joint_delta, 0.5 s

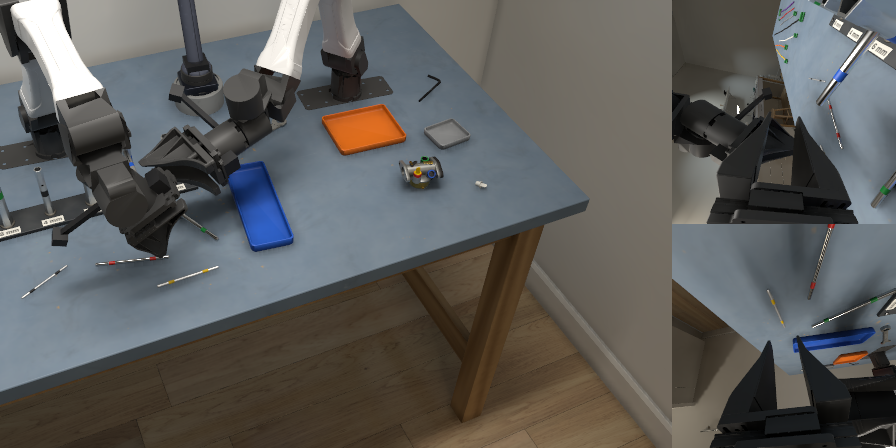R joints 10 28 78 69 58 -81, 453 -174 85, -3 53 -85, -100 -4 1, 31. L joints 46 21 119 -35 65 89, 341 -154 147, 30 -93 -23, -15 19 -97, 31. Camera 1308 -243 977, -65 28 -71, 36 93 4

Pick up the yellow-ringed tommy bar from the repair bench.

R512536508460489481500 L488387396842626488500
